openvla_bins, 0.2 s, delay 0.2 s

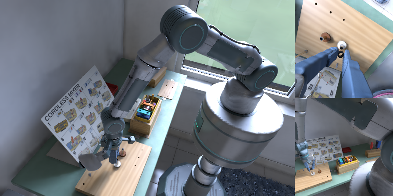R -145 263 887, -10 75 65, -15 64 -75, 17. Base. Camera 1661, 10 -75 -66

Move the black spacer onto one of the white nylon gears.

134 130 129 126 127 129 38 128 128 128
